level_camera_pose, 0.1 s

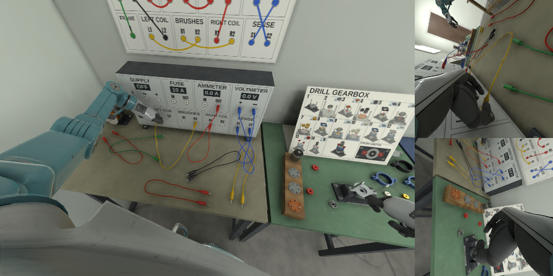R 468 455 104, 35 92 19, -47 0 88, 11, tips 18 28 106, 17 66 108, 6 43 74. L -249 540 549, 16 90 40, -93 0 38, 11, tips 17 -29 106, 17 -66 108, 6 -43 75. Base. Head 21 51. Camera 618, 0 77 64, 100 0 0
R617614276535592519453500588011t500500500i500500500m500500500 L438635387516590540407500538011t500500500i500500500m500500500 B500500500 E500500

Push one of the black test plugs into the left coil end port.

Ri500500499 L438635386516590541407500536011
